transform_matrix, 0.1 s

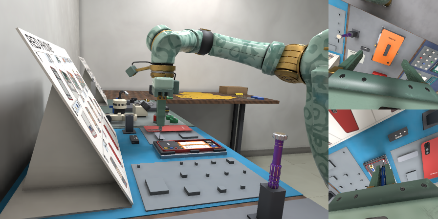R 559 -305 77, 0 0 -100, -30 -95 0, 13. L 535 225 234, 0 0 -100, 0 100 0, 110. Base. Camera 807 268 221, -40 -90 -18, -91 40 5
right matrix: 0.955 -0.298 -0.001 0.559 -0.298 -0.955 0.002 -0.305 -0.001 -0.001 -1.000 0.077; gripper: 0.013
left matrix: -1.000 -0.001 -0.001 0.535 -0.001 1.000 0.000 0.225 0.001 0.000 -1.000 0.234; gripper: 0.110
base: 0.000 0.000 0.000

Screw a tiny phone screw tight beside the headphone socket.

right matrix: 0.677 -0.736 0.000 0.559 -0.736 -0.677 0.002 -0.306 -0.001 -0.001 -1.000 0.073; gripper: 0.000
left matrix: -1.000 -0.001 -0.001 0.535 -0.001 1.000 0.000 0.224 0.001 0.000 -1.000 0.234
